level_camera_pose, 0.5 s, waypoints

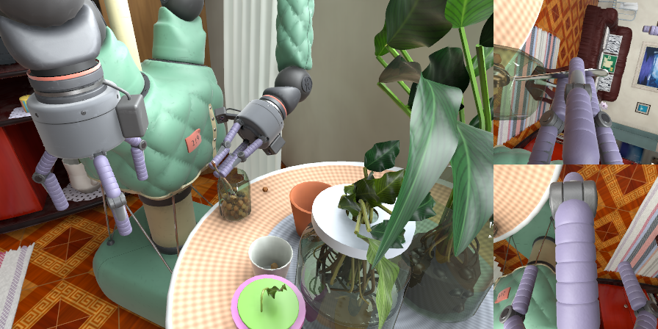R -174 259 308, 0 100 0, -43 0 -90, 102. L -58 328 483, -60 34 -72, 17 -83 -53, 14. Camera 451, -2 55 83, 100 3 0
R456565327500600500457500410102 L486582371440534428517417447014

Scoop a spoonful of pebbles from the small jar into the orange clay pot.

L483582368451564441500432426000
